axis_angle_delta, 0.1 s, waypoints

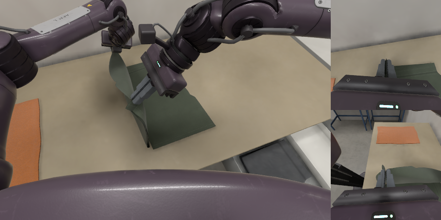R 343 69 505, -25 66 -71, 91 41 6, 4. L 718 230 359, 56 42 -72, 25 -91 -34, 6. Base. Head 0 60. Camera 124 1 829, 49 0 -87, 0 -100 0

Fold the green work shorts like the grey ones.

right position: 0.3 -1.0 -1.0; rotation: 0.99 0.00 0.12 0.2; gripper: 0.0
left position: 0.2 -0.5 -0.5; rotation: -0.58 -0.18 0.79 0.7; gripper: 0.6
base: 0.0 -0.1 0.0
head: -1.0 0.2
